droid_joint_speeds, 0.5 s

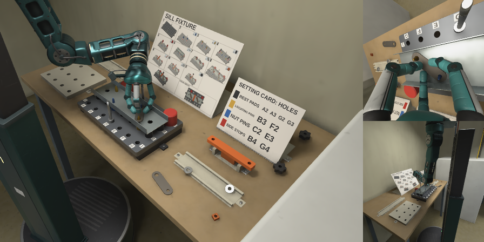R joints 45 7 90 -70 -107 -89, 166 -327 102, -42 -25 -87, 77 41 -49, 19, tips 0 -10 147, 18 11 153, -19 11 153. Torso joints 824. Base. Camera -496 -851 776, 66 36 -66, 48 -88 1

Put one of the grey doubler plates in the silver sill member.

[-0.01, 0.00, 0.00, 0.00, -0.01, 0.00, 0.78, 0.000, -0.032, 0.011, 0.043, 0.025, 0.019, -0.040, 0.023, 0.018, 0.000, 0.000, 0.000, 0.000]
